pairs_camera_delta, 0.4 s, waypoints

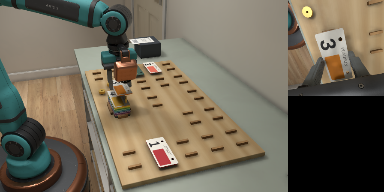R -82 -40 1014, 0 87 50, 95 -15 26, 54. Camera 565, 0 -87 -49

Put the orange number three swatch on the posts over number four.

position x=-8 y=+9 z=-13 rotation rx=-0.6 ry=-0.1 rz=+0.0 grip=-10
